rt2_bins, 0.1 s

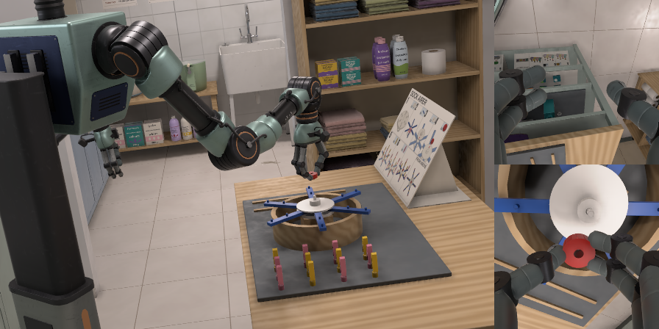R 529 -363 179, 0 0 -100, -94 33 0, 17, tips 0 -17 144, 12 18 146, -12 15 145. L 413 277 177, 25 0 -97, 79 58 20, 54, tips 0 36 145, 12 -35 147, -12 -35 146. Base. Camera -1008 -1291 789, 76 57 -30, 56 -82 -12

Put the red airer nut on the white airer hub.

0 128 128 128 128 128 128 250 128 128 128 128 128 128 128 128 128 128 128 128 128 128 128 144 128 128 128 128 128 128 128 128 128 122 127 126
